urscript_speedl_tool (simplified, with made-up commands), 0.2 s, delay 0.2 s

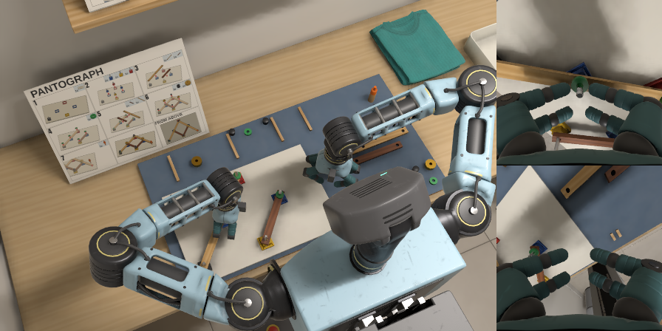R 193 1285 588, 0 100 0, 97 0 -24, 25, tips 19 -21 109, 19 20 109, -19 20 109, -19 -20 109. L -67 1378 511, 0 100 0, 13 0 99, 20, tips 19 18 109, 19 -18 109, -19 -16 108, -19 16 108. Base. Camera 2242, -1 90 44, 100 1 0

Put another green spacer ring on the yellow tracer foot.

right: speedl(in_tool([0.022, 0.026, 0.007, -0.03, -0.04, -0.09]), a=5)
right: rq_move(198)
right: set_thumb([0.000, 0.000, 0.000])
right: set_index([0.000, 0.000, 0.000])
right: set_middle([0.000, 0.000, 0.000])
right: set_ring([0.000, 0.000, 0.000])
left: speedl(in_tool([0.001, -0.001, -0.025, 0.00, 0.00, 0.00]), a=5)
left: rq_move(209)
left: set_thumb([0.000, 0.000, 0.000])
left: set_index([0.000, 0.000, 0.000])
left: set_middle([0.000, 0.000, 0.000])
left: set_ring([0.000, 0.000, 0.000])
set_base([0.000, 0.000, 0.00])
